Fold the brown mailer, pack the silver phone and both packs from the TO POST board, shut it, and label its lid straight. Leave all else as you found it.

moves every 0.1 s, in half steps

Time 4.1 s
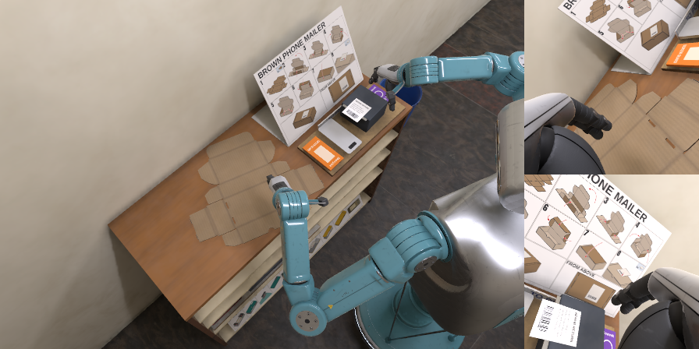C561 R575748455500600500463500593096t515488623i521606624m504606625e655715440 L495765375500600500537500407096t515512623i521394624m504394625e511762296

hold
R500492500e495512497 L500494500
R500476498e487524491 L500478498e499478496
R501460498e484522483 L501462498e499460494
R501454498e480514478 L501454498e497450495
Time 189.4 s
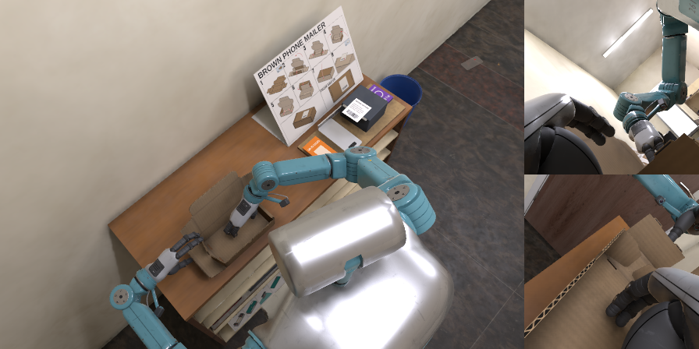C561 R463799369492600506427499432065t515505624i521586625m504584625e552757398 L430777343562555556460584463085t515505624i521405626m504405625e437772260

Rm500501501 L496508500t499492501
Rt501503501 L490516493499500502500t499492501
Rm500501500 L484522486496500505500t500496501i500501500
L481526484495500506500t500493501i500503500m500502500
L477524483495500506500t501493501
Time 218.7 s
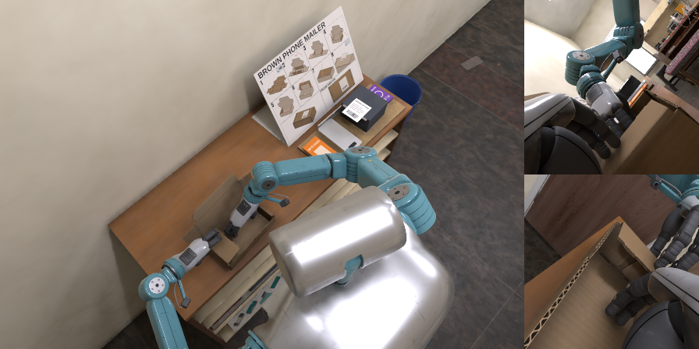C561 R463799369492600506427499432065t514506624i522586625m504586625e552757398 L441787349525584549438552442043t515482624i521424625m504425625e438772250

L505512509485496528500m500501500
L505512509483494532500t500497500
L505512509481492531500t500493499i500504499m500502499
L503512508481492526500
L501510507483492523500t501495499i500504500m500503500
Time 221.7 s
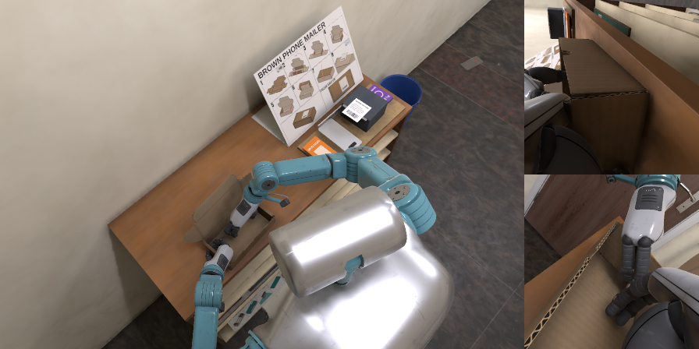C561 R463799369492600506427499432065t514506624i522586625m504586625e552757398 L439799348447570547434500425007t514463623i521441624m504441624e444773238

Lt504481492
Lt504479492i499514495
Lt504478491i499515494m500508496
Lt504477490i499516494m500509496
Lt505476490i499517494
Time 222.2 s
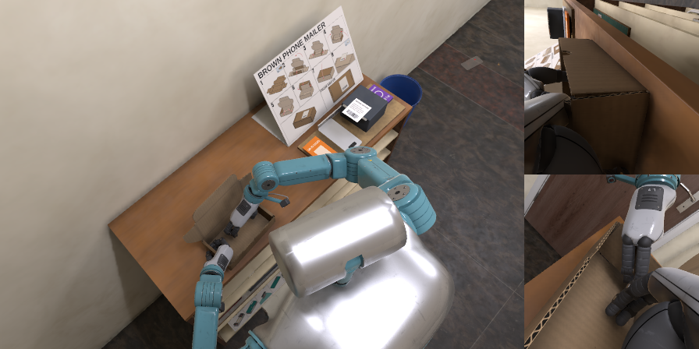C561 R463799369492600506427499432065t514506624i522586625m504586625e552757398 L439799348447570547434500425006t514463623i521441624m505441624e444773238

L497510501t505475489i499517493m500510496
L498512499502500505500
L498514499508500511500t505473487i498518492m500510495
L499516497509500513500
L498514499509500513500
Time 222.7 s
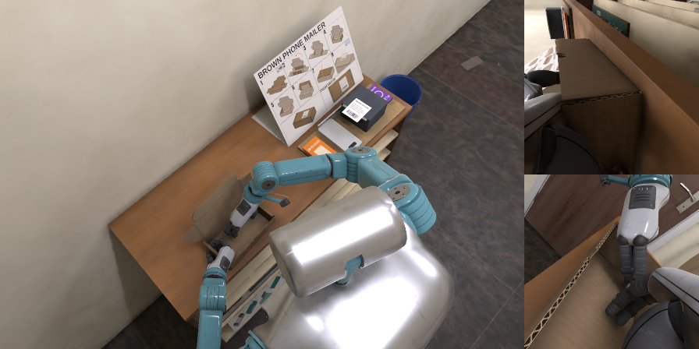C561 R463799369492600506427499432065t514506624i522586625m504586625e552757398 L439799348442564550435501424005t514462623i519443624m504443624e446774236

L498516499509502513500
L501520498512502517500t504473488m501508496
L501522498512502517500t501486495i501507497m500503498
Lt499500499i500499500m500499500
Lt499500499i500498500m499498500
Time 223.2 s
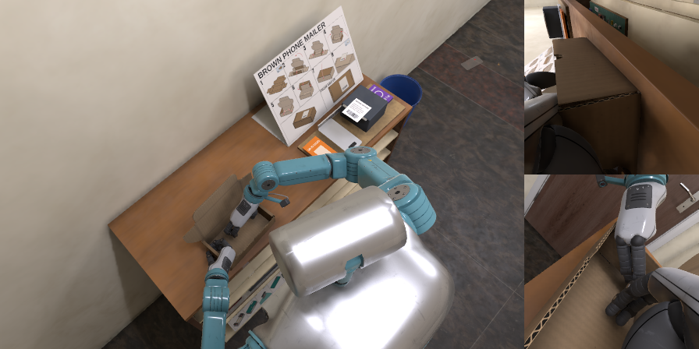C561 R463799369492600506427499432065t514506624i522586625m504586625e552757398 L439798348440561552435500424007t515465623i519444623m504443624e449775236

Lt499501499i499497500m500497500
hold
Lt500499500
Li500501500
hold
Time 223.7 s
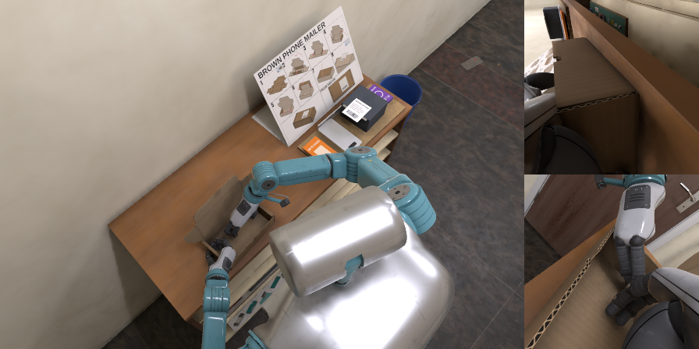C561 R463799369492600506427499432065t514506624i522586625m504586625e552757398 L439798348439560552435500424011t515467623i519442623m504440624e449775235

hold
L497514496498502499500t499502500i500497501m500496501
L495506497491502491500t499504500i501495501m500495501
L492492503487502485500t500507501i501492501m500493501
L491482505486502482500i501493501m500495501
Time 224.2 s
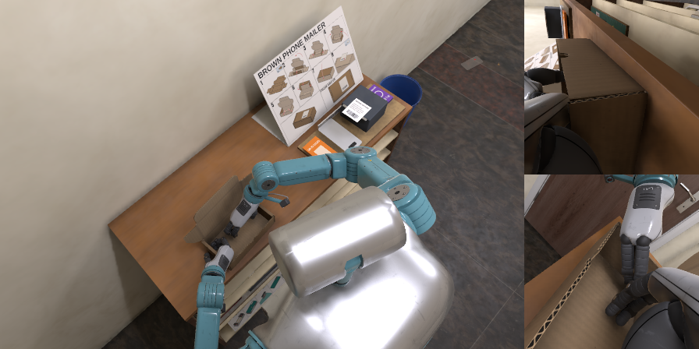C561 R463799369492600506427499432065t514506624i522586625m504586625e552757398 L439798348446570546435499424022t514472624i520436625m504434625e445774238

L496486505493502488500t501504501i501495501
hold
L499500502500500500500i501499500m500499500
hold
hold
